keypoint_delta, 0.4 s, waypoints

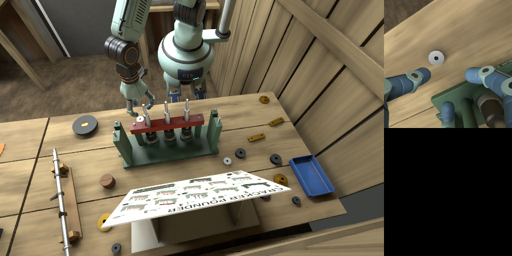R -190 576 492, 1 100 0, 66 0 -75, 49, tips 0 -32 146, 28 16 146, -28 16 146. Base. Camera 685, 3 82 57, 100 -4 0

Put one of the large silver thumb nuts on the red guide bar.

R482568512495500502501501495t500500500i500500500m500500500 B500500500
